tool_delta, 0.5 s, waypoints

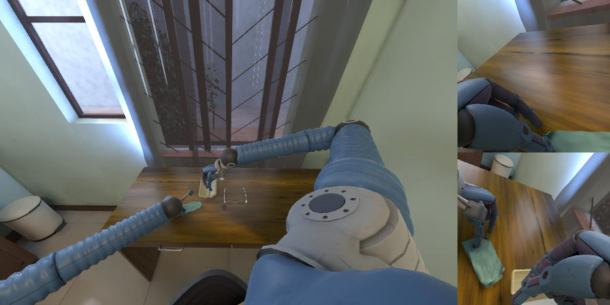R -102 625 545, -9 98 -18, -81 3 58, 0, tips 16 31 144, 15 56 142, 6 34 82, -9 32 70. L -276 751 511, 17 94 30, 83 3 -56, 24, tips 16 -13 144, 15 -69 143, 6 -34 79, -9 -31 71. Camera 767, 0 59 81, 100 0 0

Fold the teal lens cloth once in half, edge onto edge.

R500500500t499496499i500500500m500500500r500500500 L500504502500500500488t498491500i500509499m500500501r500500500
